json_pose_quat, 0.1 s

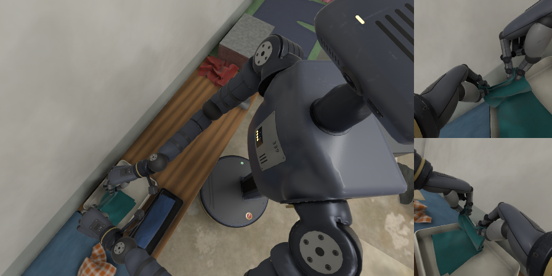R 628 54 106, 54 37 -75, 81 -1 58, 0, tips 14 37 126, 24 48 125, 5 50 127, -10 43 56, -22 41 51. L 680 122 109, 49 -32 -82, -65 49 -58, 0, tips 16 -42 124, 24 -53 127, 3 -48 125, -10 -43 56, -22 -42 51. Base. Camera 311 155 876, -8 -37 -92, -100 6 7
{"right": {"position": [0.628, 0.054, 0.106], "rotation": [0.085, 0.624, 0.698, 0.340], "gripper": 0.000, "thumb": [0.014, 0.037, 0.126], "index": [0.024, 0.048, 0.125], "middle": [0.005, 0.050, 0.127], "ring": [-0.010, 0.043, 0.056], "little": [-0.022, 0.041, 0.051]}, "left": {"position": [0.680, 0.122, 0.109], "rotation": [0.152, -0.432, 0.849, -0.263], "gripper": 0.000, "thumb": [0.016, -0.042, 0.124], "index": [0.024, -0.053, 0.127], "middle": [0.003, -0.048, 0.125], "ring": [-0.010, -0.043, 0.056], "little": [-0.022, -0.042, 0.051]}, "base": [0.000, 0.000, 0.000]}

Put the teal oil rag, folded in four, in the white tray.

{"right": {"position": [0.618, 0.062, 0.096], "rotation": [0.083, 0.627, 0.698, 0.335], "thumb": [0.017, 0.064, 0.115], "index": [0.020, 0.038, 0.120], "middle": [0.005, 0.036, 0.119], "little": [-0.021, 0.041, 0.051]}, "left": {"position": [0.672, 0.131, 0.098], "rotation": [0.149, -0.433, 0.850, -0.260], "thumb": [0.017, -0.065, 0.115], "index": [0.020, -0.039, 0.121], "middle": [0.005, -0.039, 0.119], "little": [-0.021, -0.042, 0.051]}}
